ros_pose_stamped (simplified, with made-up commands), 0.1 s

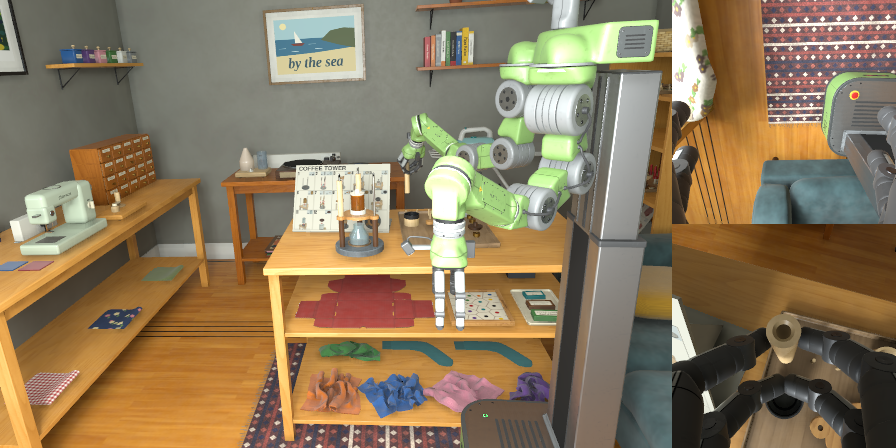R 407 -730 243, 21 -55 -81, -93 -36 0, 14, tips 18 -14 146, 18 16 146, -18 6 143, -18 -5 143. L 325 476 218, 1 0 -100, 0 -100 0, 126, tips 18 74 147, 18 -74 147, -18 -74 147, -18 74 147. Base. Camera 394 1386 685, 15 -94 -31, -99 -14 -5
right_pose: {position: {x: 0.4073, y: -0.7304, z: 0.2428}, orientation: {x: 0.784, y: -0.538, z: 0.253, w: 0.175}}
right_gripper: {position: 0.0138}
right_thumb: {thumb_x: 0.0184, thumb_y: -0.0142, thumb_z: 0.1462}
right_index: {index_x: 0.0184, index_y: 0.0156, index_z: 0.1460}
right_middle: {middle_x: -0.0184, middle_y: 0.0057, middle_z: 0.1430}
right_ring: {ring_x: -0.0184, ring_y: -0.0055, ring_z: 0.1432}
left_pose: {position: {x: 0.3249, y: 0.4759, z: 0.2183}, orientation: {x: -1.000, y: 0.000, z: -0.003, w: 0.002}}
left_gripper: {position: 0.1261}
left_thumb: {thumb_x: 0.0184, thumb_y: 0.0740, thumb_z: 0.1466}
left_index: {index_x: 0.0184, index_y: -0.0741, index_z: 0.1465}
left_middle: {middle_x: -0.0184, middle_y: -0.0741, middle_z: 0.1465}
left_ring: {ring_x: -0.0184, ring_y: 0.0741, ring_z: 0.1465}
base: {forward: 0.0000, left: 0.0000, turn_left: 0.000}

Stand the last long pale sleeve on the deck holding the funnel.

right_pose: {position: {x: 0.4231, y: -0.6879, z: 0.2797}, orientation: {x: 0.795, y: -0.524, z: 0.253, w: 0.170}}
right_gripper: {position: 0.0000}
right_thumb: {thumb_x: 0.0184, thumb_y: 0.0005, thumb_z: 0.1401}
right_index: {index_x: 0.0184, index_y: -0.0048, index_z: 0.1377}
right_middle: {middle_x: -0.0184, middle_y: -0.0050, middle_z: 0.1367}
right_ring: {ring_x: -0.0184, ring_y: 0.0061, ring_z: 0.1377}
left_pose: {position: {x: 0.3252, y: 0.4754, z: 0.2184}, orientation: {x: -1.000, y: 0.000, z: -0.003, w: 0.002}}
